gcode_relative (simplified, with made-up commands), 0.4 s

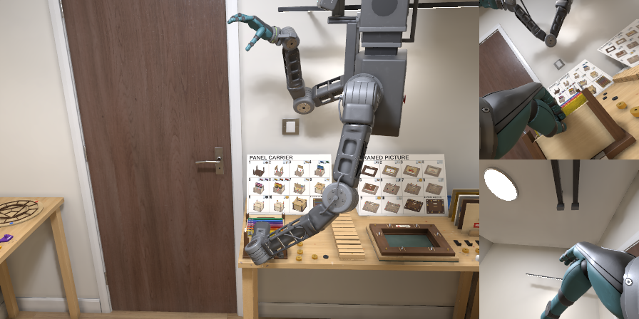R 502 92 879, 53 77 -34, 48 6 88, 96, tips 15 -12 123, 21 106 124, 4 106 125, -13 107 122. L 376 210 100, 20 -67 -71, -14 70 -70, 4, tips 15 -36 125, 22 -56 127, 4 -55 125, -13 -52 122. Base. Camera -78 1636 992, 34 -87 -35, -94 -35 -3

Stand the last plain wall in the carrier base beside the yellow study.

T2 G91 G1 X-0.8 Y-1.2 Z-1.2 A0.3 B0.6 C-0.5 S16.0
T2 M100 (thumb) 0.2 7.3 0.1
T2 M100 (index) 0.0 -7.1 0.5
T2 M100 (middle) -0.2 -6.6 1.0
T2 M100 (ring) -0.5 -6.6 0.4
